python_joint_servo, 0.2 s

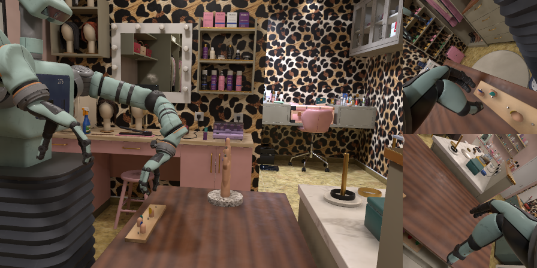R joints 13 147 -33 143 62 -13 83, 324 -367 291, 0 0 -100, 100 0 0, 81, tips 13 -10 103, 18 89 104, 3 90 105. L joints 74 32 -81 85 128 -57 -44, 410 -41 120, -3 -6 -100, 35 94 -7, 30, tips 13 -18 104, 20 -61 105, 5 -61 105. Torso joints 312. Base. Camera 669 -958 443, -11 98 -15, 99 12 3
right.servo_j([0.230, 2.570, -0.582, 2.501, 1.083, -0.232, 1.456])
right.gripper.move(0.081)
right.move_thumb(0.013, -0.010, 0.103)
right.move_index(0.018, 0.089, 0.104)
right.move_middle(0.003, 0.090, 0.105)
left.servo_j([1.296, 0.553, -1.418, 1.476, 2.238, -0.997, -0.761])
left.gripper.move(0.030)
left.move_thumb(0.013, -0.018, 0.104)
left.move_index(0.020, -0.061, 0.105)
left.move_middle(0.005, -0.061, 0.105)
torso.move(0.312)
base.move(0.000, 0.000, 0.000)

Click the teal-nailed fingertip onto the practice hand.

left.servo_j([1.247, 0.451, -1.425, 1.404, 2.208, -1.009, -0.837])
left.move_thumb(0.013, -0.017, 0.104)
left.move_index(0.020, -0.060, 0.105)
left.move_middle(0.005, -0.060, 0.105)
